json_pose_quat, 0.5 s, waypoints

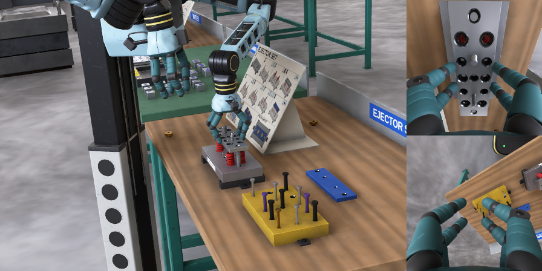R 271 -452 1190, 14 0 -99, 0 100 0, 22, tips 19 -19 131, 19 19 131, -19 19 131, -19 -20 131. L 276 -56 933, 0 0 -100, -86 -51 0, 51, tips 19 33 130, 19 -34 131, -19 -34 131, -19 34 131. Base. Camera 702 -1615 1521, -29 90 -34, 96 28 -8
{"right": {"position": [0.271, -0.452, 1.190], "rotation": [0.068, 0.000, 0.998, 0.002], "gripper": 0.022, "thumb": [0.019, -0.019, 0.131], "index": [0.019, 0.019, 0.131], "middle": [-0.019, 0.019, 0.131], "ring": [-0.019, -0.020, 0.131]}, "left": {"position": [0.276, -0.056, 0.933], "rotation": [0.001, 0.868, -0.497, -0.002], "gripper": 0.051, "thumb": [0.019, 0.033, 0.130], "index": [0.019, -0.034, 0.131], "middle": [-0.019, -0.034, 0.131], "ring": [-0.019, 0.034, 0.131]}, "base": [0.000, 0.000, 0.000]}

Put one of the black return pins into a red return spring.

{"right": {"position": [0.270, -0.452, 1.190], "rotation": [0.069, 0.000, 0.998, 0.002]}, "left": {"position": [0.275, -0.056, 0.922], "gripper": 0.037, "thumb": [0.019, 0.010, 0.125], "index": [0.019, 0.001, 0.120], "middle": [-0.019, 0.001, 0.120], "ring": [-0.019, 0.000, 0.120]}}
